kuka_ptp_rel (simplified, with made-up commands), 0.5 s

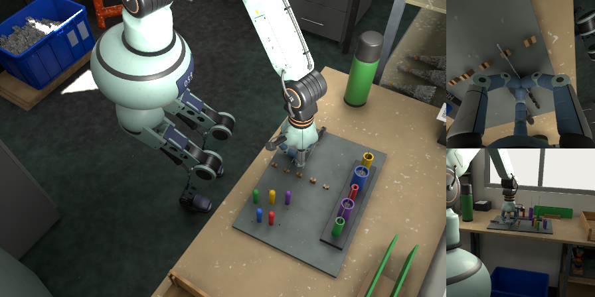R joints 28 39 94 7 37 -143, 448 -260 15, 1 -1 -100, -33 94 -1, 0, tips 0 -7 132, 8 4 132, -7 4 132. Torso joints 203. Base. Camera 498 -890 905, -23 55 -80, 96 28 -8

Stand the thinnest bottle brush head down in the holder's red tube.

PTP_REL {A1 0.35, A2 -3.26, A3 0.05, A4 -0.39, A5 3.23, A6 0.21}
GRIP(0.0)
